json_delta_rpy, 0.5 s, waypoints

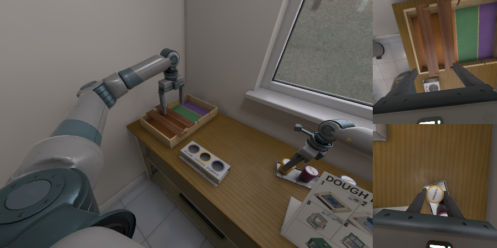R 732 -120 70, 6 17 -98, 95 -31 0, 54. L 646 499 214, 0 0 -100, 99 -17 0, 117. Base. Camera 127 50 651, 63 44 -64, 57 -82 0

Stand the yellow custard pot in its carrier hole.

{"right": {"position": {"x": -21.7, "y": 45.1, "z": 68.9}, "rotation": {"roll": 0.1, "pitch": -0.1, "yaw": 0.0}, "grip": 0.38}, "left": {"position": {"x": -0.1, "y": 0.0, "z": 0.1}}, "base": {"forward": -0.1, "left": 0.0, "turn_left": 0.0}}
